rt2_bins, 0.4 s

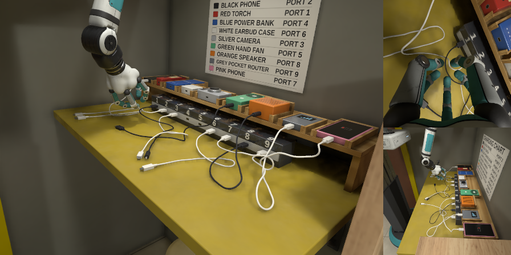R 453 108 75, 56 31 -76, 26 -95 -19, 33, tips 0 -24 146, 23 -8 147, 14 20 146, -14 20 146, -23 -7 147. Base. Camera 27 -681 300, 62 71 -34, 77 -64 5

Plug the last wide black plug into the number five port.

0 113 115 128 127 129 186 203 128 128 128 128 128 128 128 128 128 128 128 128 128 128 128 128 128 128
